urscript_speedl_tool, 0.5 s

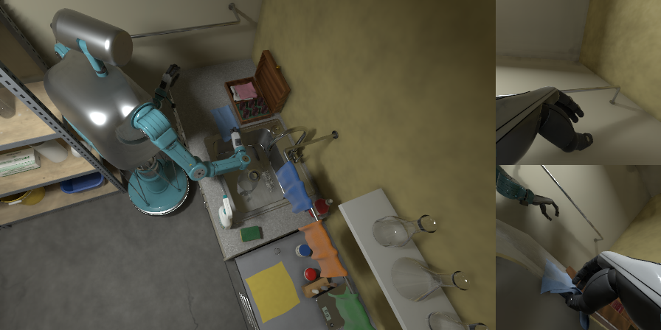R 95 1255 743, -15 71 69, -15 -71 69, 21, tips 15 29 124, 21 65 125, 4 65 125. L -234 1087 1023, 47 11 88, -6 99 -9, 34, tips 15 -22 124, 21 -71 126, 4 -71 126. Base. Camera 1278, 14 91 40, 99 -15 0

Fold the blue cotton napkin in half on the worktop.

speedl(in_tool([-0.001, -0.012, -0.001, 0.01, 0.00, 0.01]), a=5) # right
rq_move(233) # right
set_thumb([0.000, 0.011, 0.000]) # right
set_index([0.000, -0.012, 0.000]) # right
set_middle([0.000, -0.015, 0.000]) # right
speedl(in_tool([0.000, 0.000, 0.000, 0.00, 0.00, 0.00]), a=5) # left
rq_move(166) # left
set_thumb([0.000, 0.000, 0.000]) # left
set_index([0.000, 0.000, 0.000]) # left
set_middle([0.000, 0.000, 0.000]) # left
set_base([0.000, 0.000, 0.000])
